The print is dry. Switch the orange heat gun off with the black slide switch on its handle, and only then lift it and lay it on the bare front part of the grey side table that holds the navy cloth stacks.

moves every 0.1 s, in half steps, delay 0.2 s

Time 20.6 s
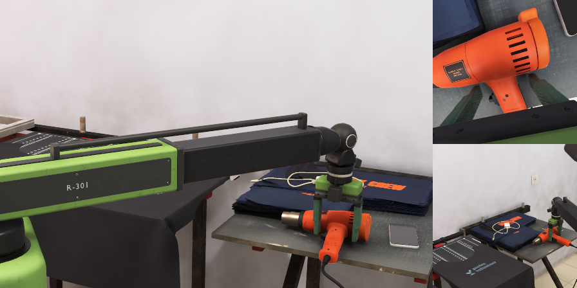C515 R580679685501600503590500457090e558612669

R500430500e500442500
R500428500e500442500
R500428500e501442502
R500430500e501442502
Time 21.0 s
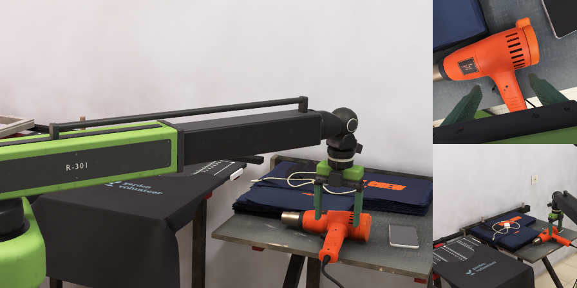C515 R580670685502600503590500457090e558604669

R500430500e501442502
R500428500e501442502
R500432500e501442502
R500442500e501442502
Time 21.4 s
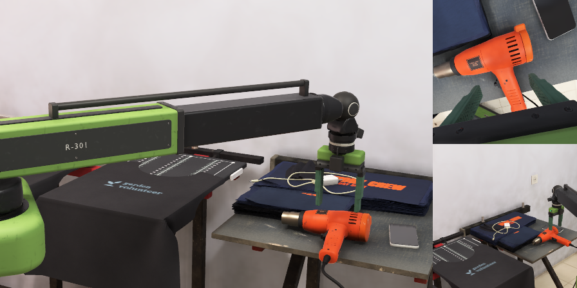C515 R580659685502600503590500457090e558592669

R500458500e501458502
hold
hold
hold
